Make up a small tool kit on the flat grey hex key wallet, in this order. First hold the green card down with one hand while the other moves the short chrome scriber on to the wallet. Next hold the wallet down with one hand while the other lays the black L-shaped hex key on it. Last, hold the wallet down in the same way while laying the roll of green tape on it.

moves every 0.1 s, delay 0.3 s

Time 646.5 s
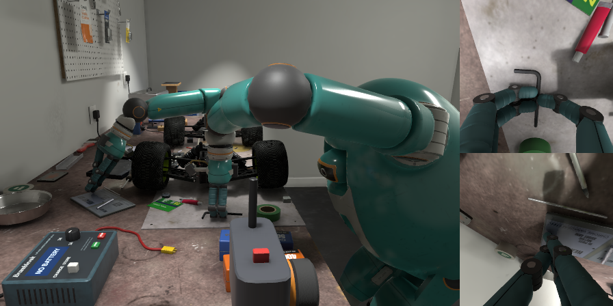C515 R400583481446580473575531442000t500524642i512519657m488525658e500532526 L494593447500600500510500599000t500510629i512493630m488493630e518514378

Ri500483496 L489483501501509500500i500503499m500503499
Ri500490498 L479486503501517501500t500496498
Ri500492499 L469490505502525501500i500504498m500504498
Ri500494499 L462495506502531502500t500495497
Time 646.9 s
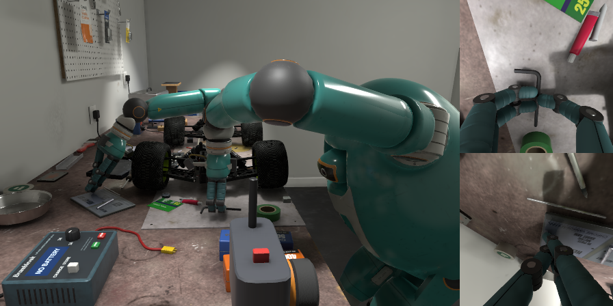C515 R401583481446580473576531442000t500524642i512518657m488525658e500532526 L491587447500600501520499598000t500510629i512493630m488493630e519513378

L458497506502534504500
Ri500492499 L456497506501535506500
Ri500491498 L454496507501536507500e492505518
Ri500490498m500490499 L453497508500537509500
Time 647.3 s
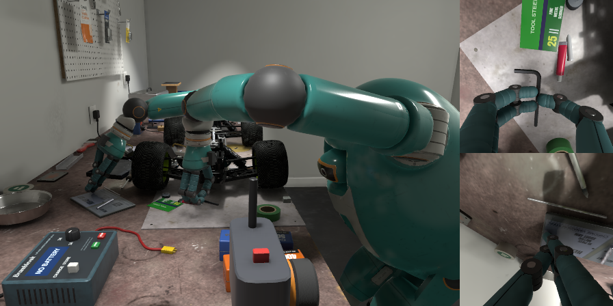C515 R400583481446580473576531442000t500524642i512519657m488525658e500532526 L476585449498600504557498582000t500510629i512494630m488494630e516516382

Ri500488498 L453497508498537510500
R500502500i500490498 L454497507497536510500
Ri500494499m500489499 L456497507497534509500
R500503500 L458497507497532508500
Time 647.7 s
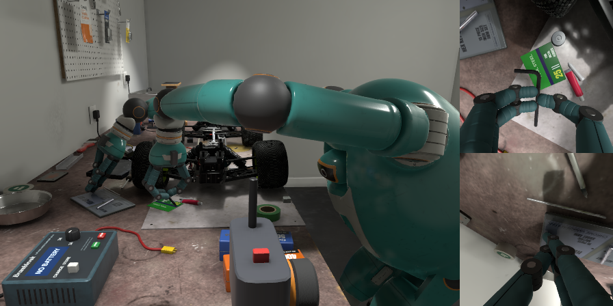C515 R401583481446580473576531443000t500524642i512519657m488525658e500532526 L456583452489599508591507541000t500510629i512494630m488494630e512519391

Ri500495499 L461498507497531507500
L465499506497527506500
L472501504497521505500
L481505503498514504500
